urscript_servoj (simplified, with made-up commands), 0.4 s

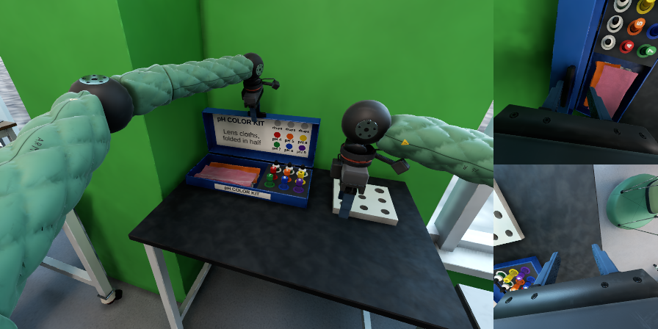R joints 84 53 -73 126 -86 102 -3, 614 -199 1020, 0 0 -100, -97 24 0, 60. L joints 102 14 -99 54 94 -73 -64, 1089 37 1087, 35 -8 -93, -91 23 -36, 45. Torso joints 603. Base. Camera 156 4 1387, 86 7 -50, 8 -100 0
right: servoj([1.4651, 0.9224, -1.2654, 2.2032, -1.5059, 1.7843, -0.0482])
right: rq_move(115)
left: servoj([1.7878, 0.2504, -1.7237, 0.9385, 1.6331, -1.2792, -1.1199])
left: rq_move(152)
set_torso([0.603])
set_base([0.000, 0.000, 0.0000])

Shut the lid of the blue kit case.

right: servoj([1.4642, 0.9227, -1.2660, 2.2032, -1.5071, 1.7836, -0.0488])
left: servoj([1.7867, 0.2620, -1.7134, 0.9593, 1.6385, -1.3099, -1.1124])
set_torso([0.604])
set_base([0.000, 0.000, 0.0001])
